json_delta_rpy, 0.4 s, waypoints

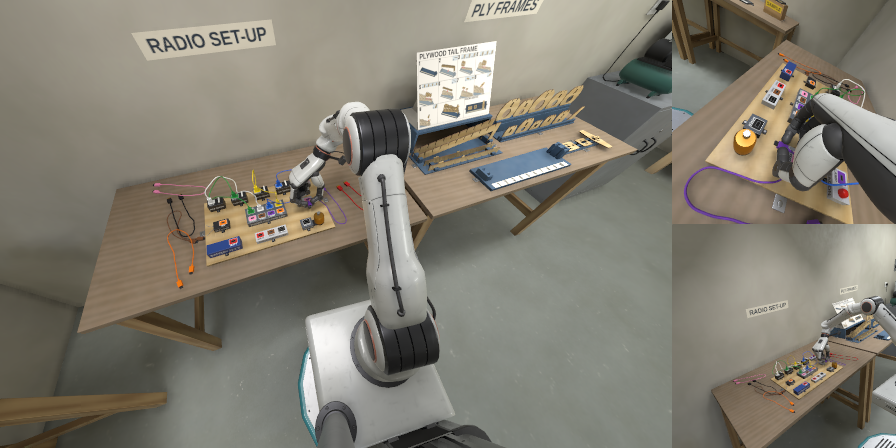R 602 97 40, -21 -2 -98, -10 100 0, 0, tips 25 51 154, 26 81 156, 9 64 89, -15 61 79, -31 59 72. Base. Camera 13 138 715, 57 -14 -81, -25 -97 0

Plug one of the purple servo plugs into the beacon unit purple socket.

{"arm": {"position": {"x": 1.0, "y": 0.0, "z": -7.9}, "rotation": {"roll": 0.0, "pitch": -0.2, "yaw": 0.0}, "thumb": {"thumb_x": 1.3, "thumb_y": 7.3, "thumb_z": -3.6}, "index": {"index_x": 1.6, "index_y": -6.3, "index_z": -2.8}, "middle": {"middle_x": 0.0, "middle_y": 0.0, "middle_z": -0.1}, "ring": {"ring_x": -0.3, "ring_y": 0.4, "ring_z": -0.3}, "little": {"little_x": 1.0, "little_y": -0.7, "little_z": 0.8}}}
